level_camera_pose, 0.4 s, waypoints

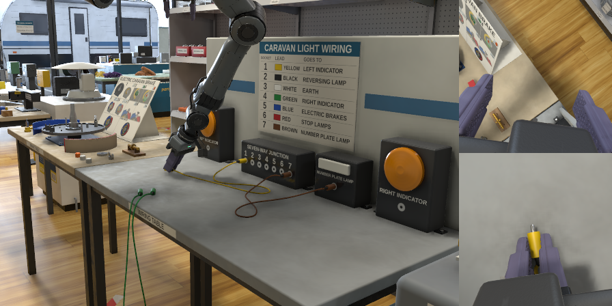R -194 402 1589, -46 85 27, 52 0 85, 13. L -198 -109 2044, 0 86 51, 98 10 -15, 94. Base. Camera 1229, 0 22 98, 100 -1 0
R451601647454585527552500585013 L451473761500586551598510485094 B500500500

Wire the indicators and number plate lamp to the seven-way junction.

R454590652456582537569504573000
